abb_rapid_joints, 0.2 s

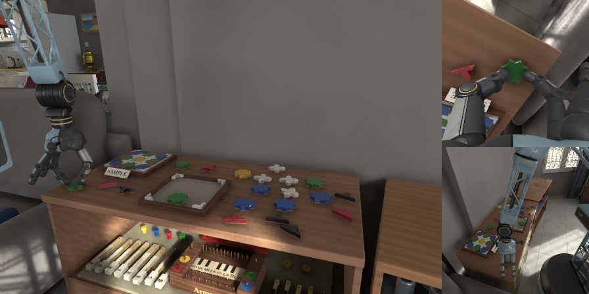R joints -8 47 -4 117 10 16 -96, 620 45 35, 0 0 -100, -3 100 0, 27, tips 0 -25 176, 30 118 162, 0 25 179, -30 118 162. Torso joints 511. Base. Camera -278 -477 422, 95 4 -31, 3 -100 -4
MoveAbsJ [-7.8,47.1,-3.7,117.4,9.7,15.6,-95.9], vmax, fine, tool0;
g_MoveTo 26.6;
Set_thumb [0.0,-24.9,176.2];
Set_index [30.3,118.2,162.2];
Set_middle [0.0,25.0,178.7];
Set_ring [-30.3,118.2,162.3];
Set_torso [510.5];
Set_base [0.0,0.0,0.0];

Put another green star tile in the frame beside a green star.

MoveAbsJ [-7.7,47.1,-3.6,117.4,9.7,15.6,-95.9], vmax, fine, tool0;
g_MoveTo 11.8;
Set_thumb [0.0,-14.7,172.5];
Set_index [30.3,110.2,168.2];
Set_middle [0.0,7.3,172.8];
Set_ring [-30.3,110.2,168.2];
